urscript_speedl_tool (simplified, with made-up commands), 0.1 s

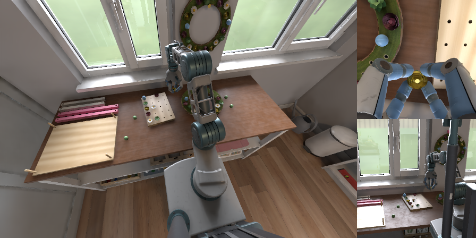R -31 589 672, 0 100 0, -91 0 42, 26, tips 0 -20 157, 22 0 157, 0 25 157, -23 0 157. Base. Camera 1490, 0 82 57, 100 0 0

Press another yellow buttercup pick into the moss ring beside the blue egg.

speedl(in_tool([-0.138, -0.168, 0.036, 0.00, 0.00, 0.00]), a=5)
rq_move(237)
set_thumb([0.000, 0.000, 0.000])
set_index([0.000, 0.000, 0.000])
set_middle([0.000, 0.000, 0.000])
set_ring([0.000, 0.000, 0.000])
set_base([0.000, 0.000, 0.00])
